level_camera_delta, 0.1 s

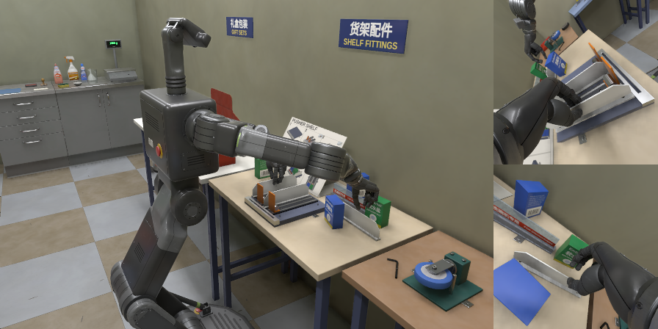R 422 685 1279, 6 100 4, 89 -7 45, 22, tips 15 28 124, 24 65 126, 7 66 125, -10 40 66, -21 39 59. L 114 702 1543, 6 100 -8, -53 10 84, 0, tips 15 -39 124, 25 -51 125, 6 -53 125, -10 -43 56, -22 -42 51. Base. Camera 786, -1 37 93, 100 2 0

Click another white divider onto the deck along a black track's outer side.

R500500500500500500501t500500500m500500500r500500499l500500499 L499509500t502484494i497509496m500507496r500500500l501501501
